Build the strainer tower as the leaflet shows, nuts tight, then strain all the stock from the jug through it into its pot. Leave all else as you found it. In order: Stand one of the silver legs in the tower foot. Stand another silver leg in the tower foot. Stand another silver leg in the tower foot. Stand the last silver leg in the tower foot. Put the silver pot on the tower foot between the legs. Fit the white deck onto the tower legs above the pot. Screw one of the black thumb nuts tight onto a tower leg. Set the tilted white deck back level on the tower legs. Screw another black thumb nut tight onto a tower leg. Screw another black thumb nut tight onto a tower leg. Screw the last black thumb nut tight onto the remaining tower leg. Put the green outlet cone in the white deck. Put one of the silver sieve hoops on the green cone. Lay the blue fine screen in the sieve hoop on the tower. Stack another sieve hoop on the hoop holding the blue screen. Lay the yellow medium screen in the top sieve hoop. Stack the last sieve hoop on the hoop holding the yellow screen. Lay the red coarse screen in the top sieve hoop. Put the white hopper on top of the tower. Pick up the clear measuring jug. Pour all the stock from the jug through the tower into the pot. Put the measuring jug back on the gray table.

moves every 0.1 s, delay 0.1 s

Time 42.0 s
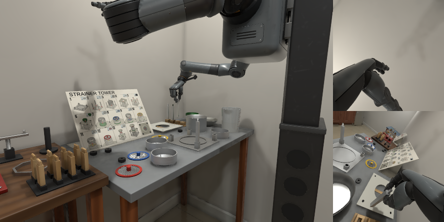C509 R516531572500600500423500436000t516536623i525559625m506544565r487542557e605482541 L426420479400496503497510401096t517513622i529394623m506393625r482393621e474465376

R508493450499482500500
R510492452499482500500
R511492452499482499500
R513492453499482499500
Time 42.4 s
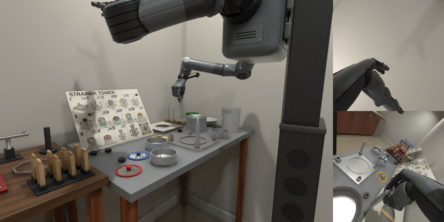C509 R519528550499600501443500418000t516536623i525559625m506544564r486543556e612484539 L426420479400496503497510401096t517513622i529394623m506393625r482393621e474465377

R514491453499482500500
R516490454499482500500
R518489455499482499500
R520489456499483499500
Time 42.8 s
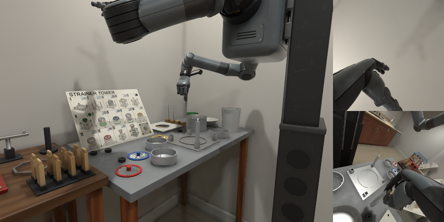C509 R526524530500600500468500405000t516536623i525559625m506544564r486543556e617486537 L426420479400496503497510401096t517513622i529394623m506393625r482393621e474465377

R522489457499483500500
R524490457499482500500
R525491458500482500500
R527493458500482499500
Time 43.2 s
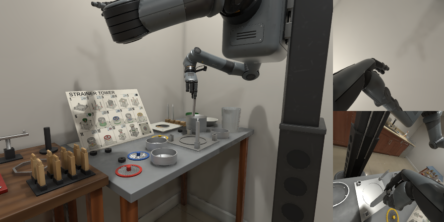C509 R537519511500600500494500400000t516536623i525559625m506544564r486543556e621486536 L426420479400496503497510401096t517513622i529394623m506393625r482393621e474465377

R530496460499482499500
R529503464499483499500
R527512469499484500500
R523521476499485500500
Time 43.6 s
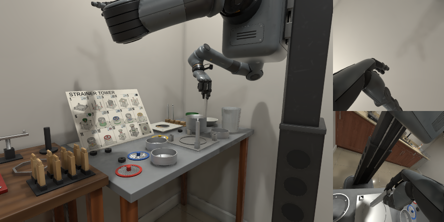C509 R549519494500600501520501402000t516536623i525559625m506544564r486543556e625486535 L426420479400496503497510401096t517513622i529394623m506393625r482393621e474465377

R517528484500485499500
R510529491500488499500
R504524497500491500500
R501516499500494500500
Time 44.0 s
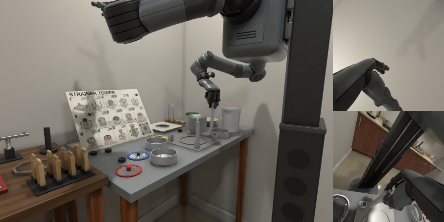C509 R556531488500600500539500408000t516536623i525559625m506544564r486543556e627488533 L426420479400496503497510401096t517513622i529394623m506393625r482393621e474465377

Rt504509497i499490496m500501500
hold
hold
hold
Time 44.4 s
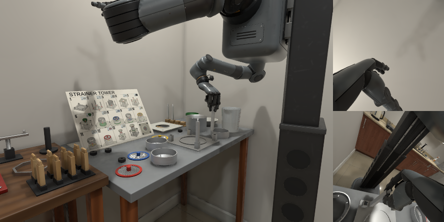C509 R556534488500600500543500410000t517536623i525559624m506545564r486543556e626489533 L426420479400496503497510401096t517513622i529394623m506393625r482393621e474464376

hold
hold
hold
R505503503500501499500
R509507506499502498500
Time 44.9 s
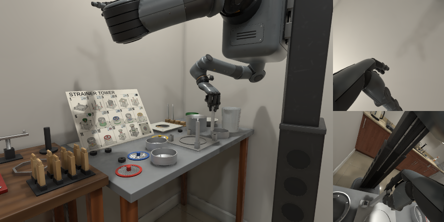C509 R556534488500600500542500409000t517535623i525558624m506545564r486543556e626489533 L426420479400496503497510401096t517513622i529394623m506393625r482393621e474465376

R508509505
R505509503500501499500
R503506502t501510497i499491497
hold
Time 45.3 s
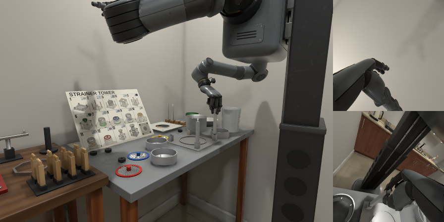C509 R559538490503600500540499409000t517535623i525559624m506545564r486543556e630488532 L426420479400496503497510401096t517513622i529394623m506393625r482393621e474465376

R500500500
hold
hold
R500501499500499500500
R499503498
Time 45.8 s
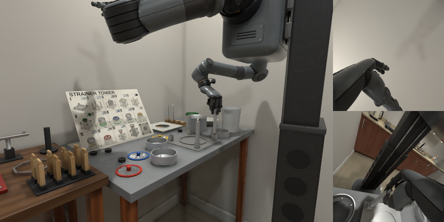C509 R559538490503600500540499409000t516536623i525559624m506545564r486543556e630488532 L426420479400496503497510401096t517513622i529394623m506393625r482393621e474465376

R499503498
R500502499
R500502499
R500502499
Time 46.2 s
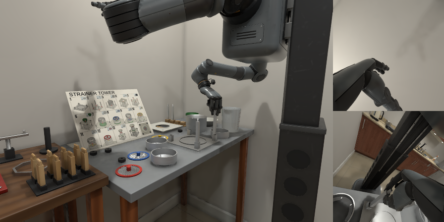C509 R559539489503600500541499409000t516536623i525559624m506545564r486543556e629488532 L426420479400496503497510401096t517513622i529394623m506393625r482393621e474464376

R500502500
R500503500
R500500500
hold
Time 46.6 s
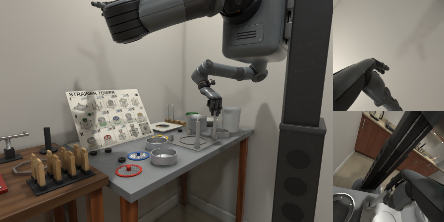C509 R559540489503600500541499409000t516536623i525559624m506545564r486543556e629488532 L426420479400496503497510401096t517513622i529394623m506393625r482393621e474464376

hold
hold
hold
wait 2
R501499500t504510497
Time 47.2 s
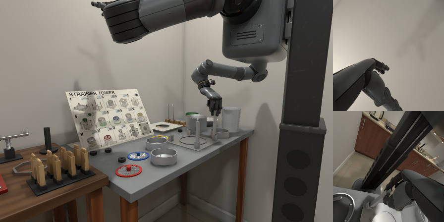C509 R559540489503600500541499409000t516536623i525559624m506545564r486543556e629488532 L426420479400496503497510401096t517513622i529394623m506393625r482393621e474465376

R502498500
R502498500
hold
R501501499
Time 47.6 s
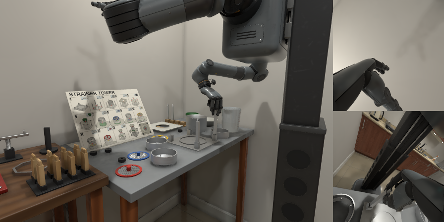C509 R560539489503600500541499409000t517536623i525559625m506545564r486543556e630488532 L426420479400496503497510401096t517513622i529394623m506393625r482393621e474465376

R501503500
R500504500
R500504500
R500500500
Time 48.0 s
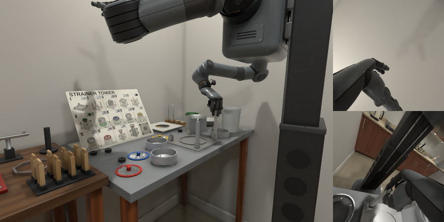C509 R560540489503600500541499409000t517536623i525559625m506545564r486543556e630488532 L426420479400496503497510401096t517513622i529394623m506393625r482393621e474464376

hold
hold
Rt502509497i499490496
hold
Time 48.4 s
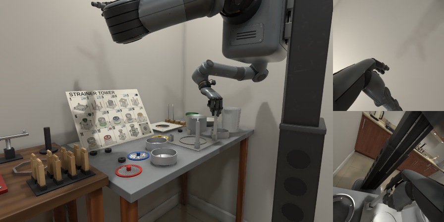C509 R560540489503600500541499409000t517536623i525559625m506545564r486543556e630488532 L426420479400496503497510401096t517513622i529394623m506393625r482393621e474465376

hold
R500499501
R500498501
R500498501
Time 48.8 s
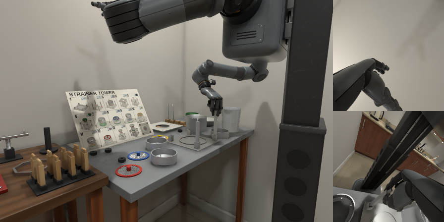C509 R560540489503600500541499409000t517535623i525558624m506545564r486543556e630488532 L426420479400496503497510401096t517513622i529394623m506393625r482393621e474465376

R500499501
hold
hold
hold
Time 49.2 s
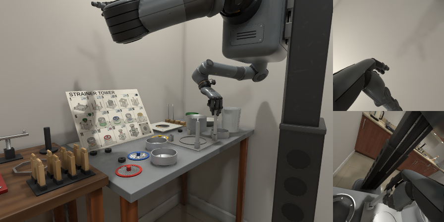C509 R560539489503600500541499409000t517535623i525558624m506545564r486543556e630488532 L426420479400496503497510401096t517513622i529394623m506393625r482393621e474464376

R500500501
R499500501
R499500501
hold
R500501500
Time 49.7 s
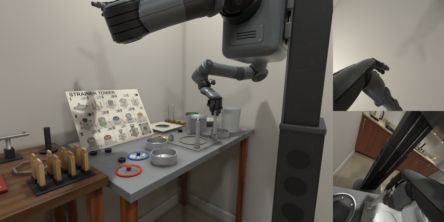C509 R559539490503600500541499409000t517535623i525558624m506545564r486543556e630488532 L426420479400496503497510401096t517513622i529394623m506393625r482393621e474464376

R500502500
R500503500
R500504500
R501504500
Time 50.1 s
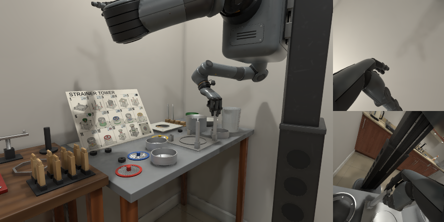C509 R559541490503600500541499409000t517535623i525558624m506545564r486543556e630488532 L426420479400496503497510401096t517513622i529394623m506393625r482393621e474464376

R501505500
R500505500
R500505499
R500505500
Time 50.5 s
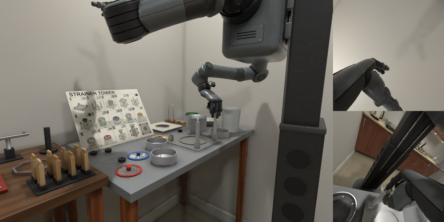C509 R559543490503600500541499409000t517535623i525558624m506545564r486543556e630488532 L426420479400496503497510401096t517513622i529394623m506393625r482393621e474465376

R500506500
R500506500
R500506500
R500505500
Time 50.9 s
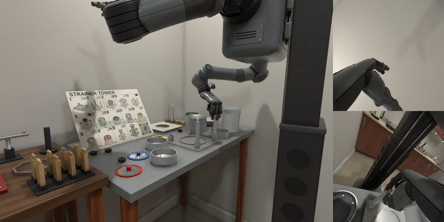C509 R559545490503600500541499409000t517535623i525558624m506545564r486543556e630489531 L426420479400496503497510401096t517513622i529394623m506393625r482393621e474464376

R501505499
R501505500
R500505500
R500506500
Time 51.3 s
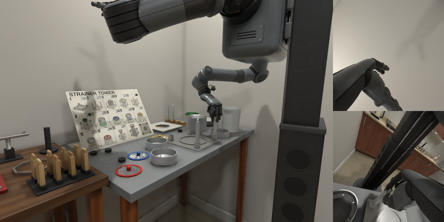C509 R559548490503600500541498409000t517535623i525558624m506545564r486543556e630489531 L426420479400496503497510401096t517513622i529394623m506393625r482393621e474465376

R500505500
R500499500
hold
R500499501
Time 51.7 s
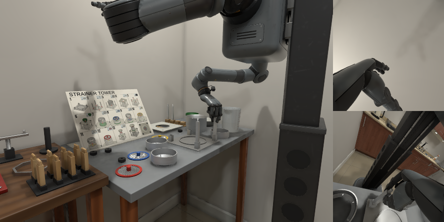C509 R559548490503600500541499409000t517535623i524558624m506545564r486543556e629490530 L426420479400496503497510401096t517513622i529394623m506393625r482393621e474465376

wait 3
Rt501505499i500496499
Rt499500500i500499500
Rt500499500i500501500
Rt500499500i500501500
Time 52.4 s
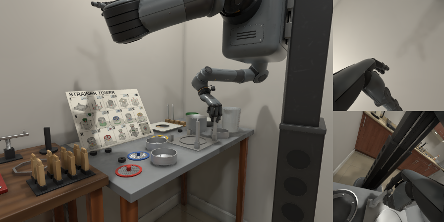C509 R559548490503600500541499409001t516534623i525559624m506545564r486543556e629489531 L426420479400496503497510401096t517513622i529394623m506393625r482393621e474464376

Rt501498500i500502500
Rt500497500i500503500
Rt501492500i501508500m500499504r500499504
Rm500500506r500498506
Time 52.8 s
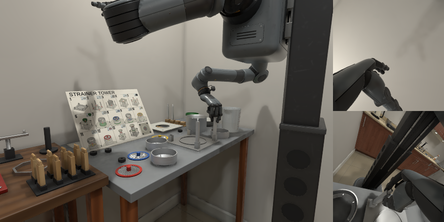C509 R559548490503600500541499409006t516531623i525562624m506545564r486543557e629489531 L426420479400496503497510401096t517513622i529394623m506393625r482393621e474464376

Rt501494500m500500506r500498508
Rt500497500m500500506
Rm500499505r500500504
Rm500499504
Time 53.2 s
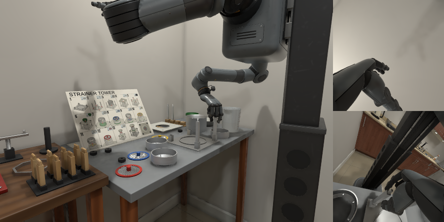C509 R559548490503600500541499409015t517525623i525568624m506544571r487540565e629489531 L426420479400496503497510401096t517513622i529394623m506393625r482393621e474465376

R500494500
R500483500r500500501
R500475500
R500473500
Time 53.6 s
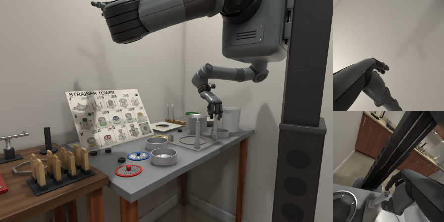C509 R559543490502600500541499409015t517524623i525568624m506543574r487540566e630489531 L426420479400496503497510401096t517513622i529394623m506393625r482393621e474465376

R496477503
R488485507499503500500
R479492513499507500500
R471497521499512501500
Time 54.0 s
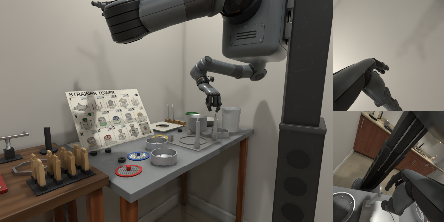C509 R556535492502600499538498408015t517524623i525568624m506543574r487540567e628487534 L426420479400496503497510401096t517513622i529394623m506393625r482393621e474465376

R466500527498515502500
R464501532498517503500
R465501535499518504500
R466501537499518504500
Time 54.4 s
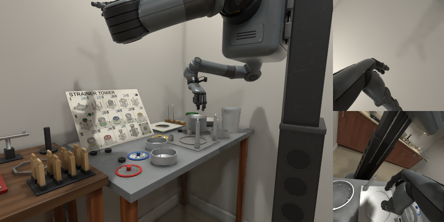C509 R541534504499600496516496401015t517524623i525568624m506543574r487540567e622487535 L426420479400496503497510401096t517513622i529394623m506393625r482393621e474465376

R469501538499518504500
R471501540500518503500
R472501541501518503500
R474501542501518504500
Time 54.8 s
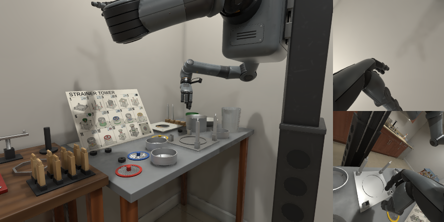C509 R527535521494600496489495401015t517524623i525568624m506543574r487540567e617487536 L426420479400496503497510401096t517513622i529394623m506393625r482393621e474464376

R476500544500518504500
R479500544500518504500
R480499545501519504500
R483499546502518504500
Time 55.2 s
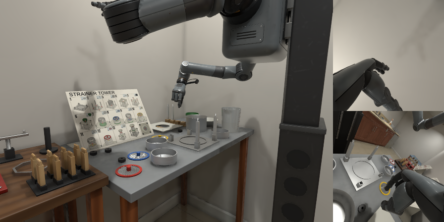C509 R516535541488599498463493408015t517524623i525568624m506543574r487540567e612487537 L426420479400496503497510401096t517513622i529394623m506393625r482393621e474464376

R485499548502518503500
R487498548502518503500
R489497547502518504500
R492497548502518503500
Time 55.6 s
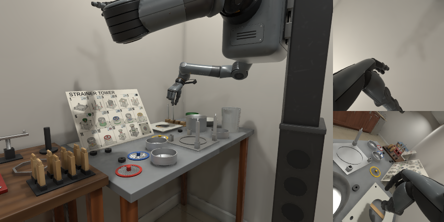C509 R509534562483598503439492421015t517524623i525568624m506543574r487540567e607485539 L426420479400496503497510401096t517513622i529394623m506393625r482393621e474464376

R495497549503518503500
R496497549503518503500
R499497547503518503500
R501496544503516502500
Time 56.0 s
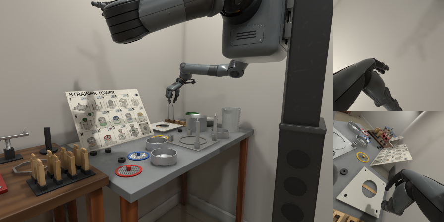C509 R506533584481598511420491440015t517524623i525568624m506543574r487540567e603482541 L426420479400496503497510401096t517513622i529394623m506393625r482393621e474464376

R503498536503513501500
R503500526502510502500
R503501515501506501500
R501500506501503500500
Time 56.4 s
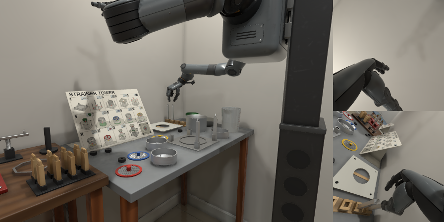C509 R507532598481597516411490455015t517524623i525568624m506543574r487540567e600480542 L426420479400496503497510401096t517513622i529394623m506393625r482393621e474465376

hold
hold
hold
hold
R501511500
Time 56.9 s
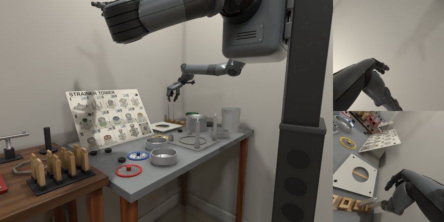C509 R507532599481597517410490457015t517524623i525568624m506543574r487540567e600480542 L426420479400496503497510401096t517513622i529394623m506393625r482393621e474465376

R501522501
R500526500
R499524499
R500521500501500500500
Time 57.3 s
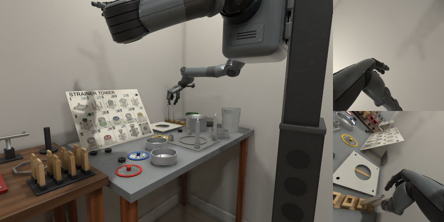C509 R507540599481597517410490457015t517524623i525568624m506543574r487540567e597481541 L426420479400496503497510401096t517513622i529394623m506393625r482393621e474465376

R500517499
R501510500
R500503500
hold
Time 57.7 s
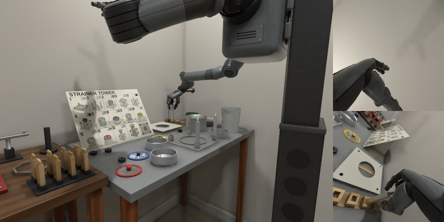C509 R507547599481597518410491457015t517524623i525568624m506543574r487540567e594482540 L426420479400496503497510401096t517513622i529394623m506393625r482393621e474465376

hold
hold
Rt500505500i500497500
hold
Ri500497500
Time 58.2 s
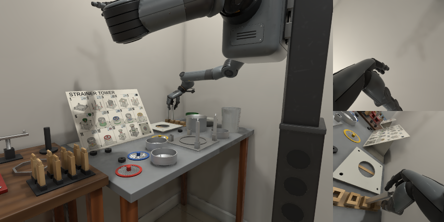C509 R507547599481597518410491457013t517526624i525567625m506543574r487540567e594482540 L426420479400496503497510401096t517513622i529394623m506393625r482393621e474465376

Rt500504500i500497500
Rt500504500i500497500
Rt500504500i500497500
Rt500504500i500496500
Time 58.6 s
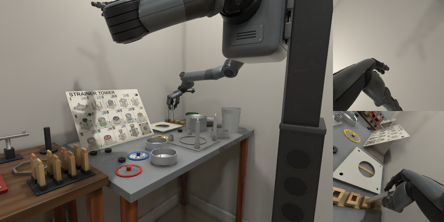C509 R507547599481597518410491457006t517531624i525563625m506543574r487540567e594482540 L426420479400496503497510401096t517513622i529394623m506393625r482393621e474465376

Rt500504500
Rt500504500i500496500
Rt499500500i500498500
Rt501503499i500497499
Rt501507498i499494498m500500498r500500497
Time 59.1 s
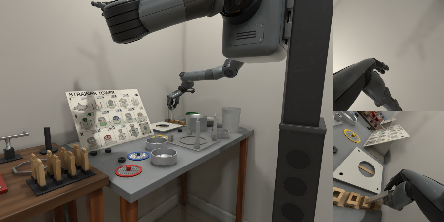C509 R507547599481597518410491457001t517534624i525560625m506543574r487540567e594482540 L426420479400496503497510401096t517513622i529394623m506393625r482393621e474464376

Rt501511497i499491497m500500497
Rt501510497m500500497r500500497
R500495500i499490497m500500497r500500497
R500486500t502510497m500500497r500500497
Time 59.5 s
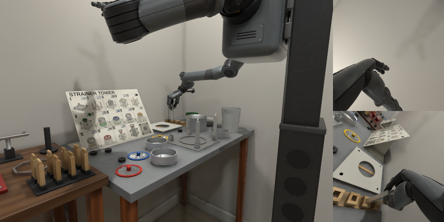C509 R507547599481597518410491457000t516536623i525559625m506543572r487540564e594482540 L426420479400496503497510401096t517513622i529394623m506393625r482393621e474465376

R500478500m500500497r500500497
R500474500m500500497r500500497
R500478495500498500500
R500487487500494500500t503510497m500500497r500501497
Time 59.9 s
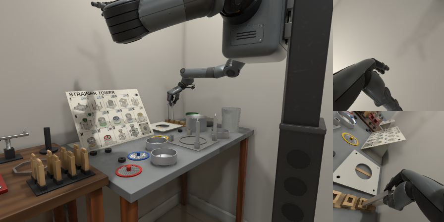C509 R507539599481597518410491457000t516536623i525559625m506544568r487541560e598481541 L426420479400496503497510401096t517513622i529394623m506393625r482393621e474465376

R499493478499490500500
R498495468499487500500
R498497461500485500500m500501498r500501499
R498497458500483500500
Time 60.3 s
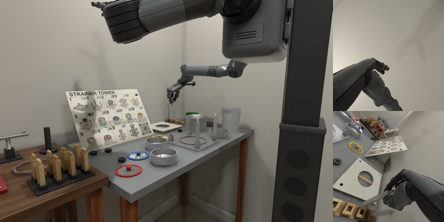C509 R507535590479597515417490445000t516536623i525559625m506544565r487541557e602482540 L426420479400496503497510401096t517513622i529394623m506393625r482393621e474465376

R498498456499482500500
R497499456499482500500
R496499456499482500500
R497499457499482500500
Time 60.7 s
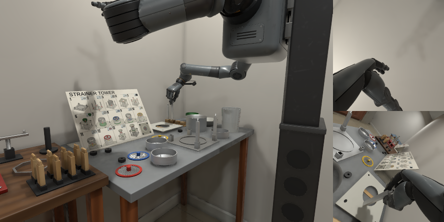C509 R506534570476596509434491425000t516536623i525559625m506545564r486542557e605485538 L426420479400496503497510401096t517513622i529394623m506393625r482393621e474465377

R497499456499482500500
R497499457499483500500
R497499457499482500500
R497499456500482500500
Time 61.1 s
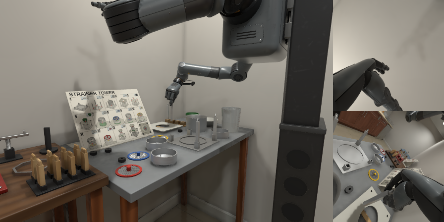C509 R505534551474596502457490410000t516536623i525559625m506545564r486542557e605488536 L426420479400496503497510401096t517513622i529394623m506393625r482393621e474465377

R496499456500483500500
R496499456499482500500
R496499456499482500500
R496499457499482499500
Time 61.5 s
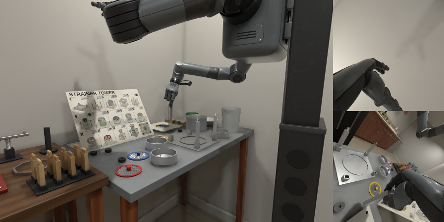C509 R503533531474596495483490402000t516536623i525559625m506545564r486542557e602489535 L426420479400496503497510401096t517513622i529394623m506393625r482393621e474465377

R496499456499482499500
R495499457500483500500
R496500456500483500500
R496499456500482500500
